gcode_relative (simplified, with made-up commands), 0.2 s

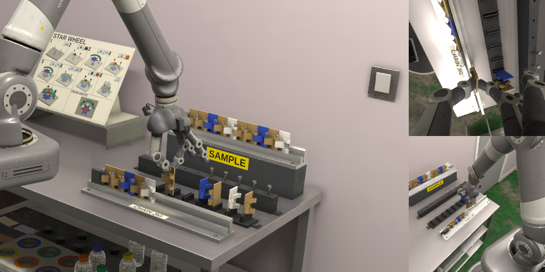R 534 -31 146, 15 -1 -99, 99 -6 15, 0, tips 0 -12 175, 30 100 175, 0 9 177, -30 99 175. Base. Camera -623 -1369 775, 66 69 -29, 74 -67 8

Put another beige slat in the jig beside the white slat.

G91 G1 X-11.4 Y-5.5 Z-1.4 A-0.3 B-0.3 C11.0 S0.0
